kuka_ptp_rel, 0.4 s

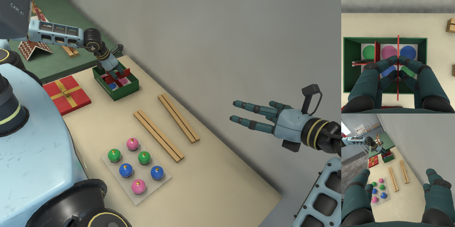R joints 52 49 -20 89 -66 88 -118, 520 -196 355, 14 88 -46, 91 -29 -30, 112, tips 19 -66 131, 19 66 131, -19 66 131, -19 -66 131. L joints 87 91 -105 113 -109 54 -62, 457 427 85, 38 2 -92, 1 -100 -2, 0, tips 19 7 130, 19 -7 130, -19 -6 131, -19 7 131. Torso joints 698. Base. Camera 103 -323 743, 46 48 -75, 77 -63 7

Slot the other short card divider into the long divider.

R: PTP_REL {A1 -0.04, A2 0.04, A3 0.03, A4 0.09, A5 0.02, A6 -0.02, A7 0.04}
L: PTP_REL {A1 -0.87, A2 -1.59, A3 -0.40, A4 -1.62, A5 0.24, A6 0.06, A7 -0.11}
